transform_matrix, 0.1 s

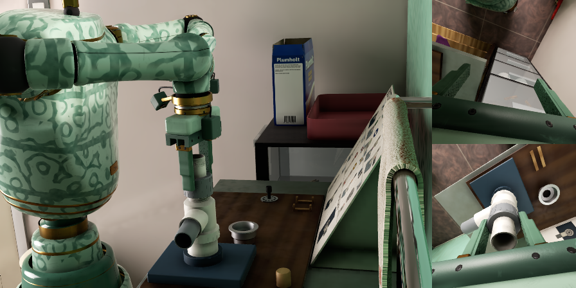R 447 -403 186, -1 0 -100, 37 93 0, 51. L 364 191 153, 0 0 -100, 0 100 0, 110. Base. Camera 634 -1375 514, -15 95 -26, 99 14 -6
right matrix: -0.931 0.366 -0.006 0.447 0.366 0.931 0.003 -0.403 0.007 0.001 -1.000 0.186; gripper: 0.051
left matrix: -1.000 0.000 0.001 0.364 0.000 1.000 -0.001 0.191 -0.001 -0.001 -1.000 0.153; gripper: 0.110
base: 0.000 0.000 0.000

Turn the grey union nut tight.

right matrix: -0.899 0.438 -0.007 0.447 0.438 0.899 0.004 -0.403 0.008 0.001 -1.000 0.187; gripper: 0.043
left matrix: -1.000 0.000 0.000 0.364 0.000 1.000 0.000 0.191 0.000 0.000 -1.000 0.153
